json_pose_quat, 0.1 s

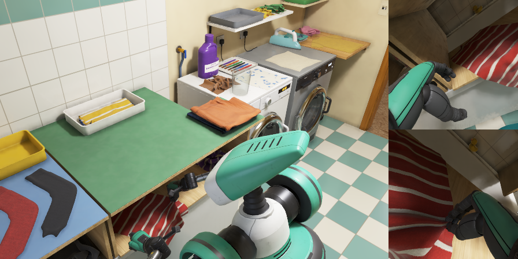R 676 -159 589, 5 2 -100, 100 -4 5, 0, tips 14 38 124, 23 49 125, 6 50 124, -10 43 56, -22 42 51. L 515 155 657, 26 -5 -96, -97 -5 -26, 72, tips 15 -4 125, 24 -91 126, 6 -90 125, -10 -41 66, -21 -39 60. Base. Camera -219 598 1791, 58 -59 -55, -71 -70 0
{"right": {"position": [0.676, -0.159, 0.589], "rotation": [0.013, 0.721, 0.692, 0.025], "gripper": 0.000, "thumb": [0.014, 0.038, 0.124], "index": [0.023, 0.049, 0.125], "middle": [0.006, 0.050, 0.124], "ring": [-0.010, 0.043, 0.056], "little": [-0.022, 0.042, 0.051]}, "left": {"position": [0.515, 0.155, 0.657], "rotation": [0.070, -0.716, 0.685, -0.113], "gripper": 0.072, "thumb": [0.015, -0.004, 0.125], "index": [0.024, -0.091, 0.126], "middle": [0.006, -0.090, 0.125], "ring": [-0.010, -0.041, 0.066], "little": [-0.021, -0.039, 0.060]}, "base": [0.000, 0.000, 0.000]}

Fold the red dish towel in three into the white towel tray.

{"right": {"thumb": [0.017, 0.058, 0.117], "index": [0.021, 0.041, 0.122], "middle": [0.005, 0.042, 0.120], "ring": [-0.010, 0.042, 0.056], "little": [-0.021, 0.041, 0.051]}, "left": {"position": [0.524, 0.128, 0.642], "rotation": [0.040, -0.740, 0.668, -0.076], "gripper": 0.077, "thumb": [0.015, -0.001, 0.125], "index": [0.024, -0.093, 0.126], "middle": [0.006, -0.093, 0.125], "little": [-0.022, -0.039, 0.060]}}
